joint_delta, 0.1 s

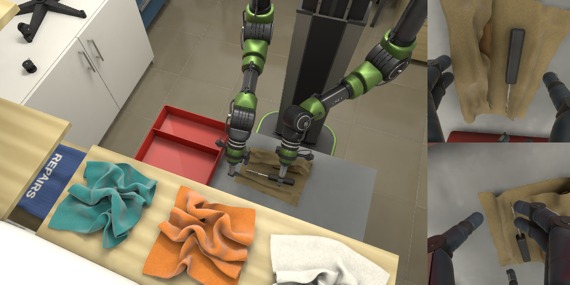R joints -10 -6 91 -9 -47 -156, 486 -146 75, 0 11 -99, -99 13 1, 38, tips 0 -28 146, 12 27 147, -12 27 147. L joints -38 -4 90 -31 -57 -128, 427 8 73, 0 0 -100, 100 6 1, 116, tips 0 67 146, 12 -66 147, -12 -66 146. Torso joints 796. Base. Camera 951 33 1183, -42 -24 -88, -38 92 -8

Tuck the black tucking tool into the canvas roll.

R500500500500500500501t500500500i500500500m500500500 L497497504499498502500t500500500i500500499m500500500 B500500500
